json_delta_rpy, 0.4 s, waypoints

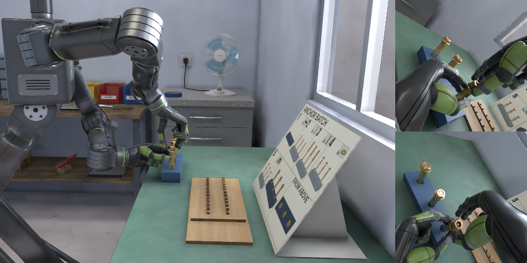R 400 -132 118, -2 -1 -100, 94 33 -2, 30, tips 15 24 124, 23 69 126, 7 70 125, -10 40 66, -21 39 59. L 394 -128 79, 89 -43 -14, -44 -90 0, 12, tips 15 -31 124, 23 -58 125, 7 -59 125, -10 -43 56, -22 -42 51. Base. Camera 186 -1312 441, 24 94 -23, 97 -24 2

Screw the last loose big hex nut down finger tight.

{"right": {"position": {"x": 0.8, "y": -1.7, "z": -0.1}, "rotation": {"roll": 0.5, "pitch": -0.1, "yaw": 0.0}, "grip": 0.14, "thumb": {"thumb_x": 0.1, "thumb_y": 8.7, "thumb_z": 0.8}, "index": {"index_x": 0.0, "index_y": -11.5, "index_z": 0.1}, "middle": {"middle_x": 0.0, "middle_y": -8.8, "middle_z": 0.1}, "ring": {"ring_x": 0.0, "ring_y": 0.0, "ring_z": -0.2}, "little": {"little_x": 0.3, "little_y": 0.0, "little_z": 0.0}}, "left": {"position": {"x": 0.1, "y": -0.1, "z": -0.8}, "rotation": {"roll": 0.1, "pitch": 0.1, "yaw": 0.0}, "grip": 0.00, "thumb": {"thumb_x": 0.2, "thumb_y": -17.1, "thumb_z": -5.2}, "index": {"index_x": -1.5, "index_y": 10.7, "index_z": -4.0}, "middle": {"middle_x": -0.7, "middle_y": 7.9, "middle_z": -3.8}, "ring": {"ring_x": -0.1, "ring_y": -0.3, "ring_z": -0.2}, "little": {"little_x": 0.5, "little_y": 0.4, "little_z": 0.9}}, "base": {"forward": 0.1, "left": 0.0, "turn_left": 0.0}}
